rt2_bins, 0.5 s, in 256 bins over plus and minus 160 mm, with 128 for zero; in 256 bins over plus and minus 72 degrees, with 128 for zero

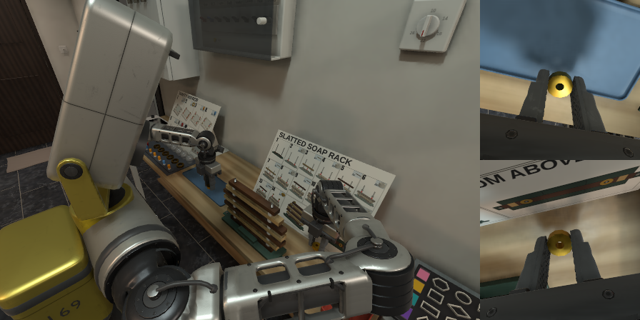R 505 -197 822, 0 1 -100, 1 -100 -1, 24. L 426 267 824, 0 0 -100, 4 -100 0, 25. Base. Camera 22 -416 1425, 55 66 -52, 76 -65 -1

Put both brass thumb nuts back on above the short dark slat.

0 103 154 229 128 128 129 210 126 111 233 128 128 173 211 128 128 128
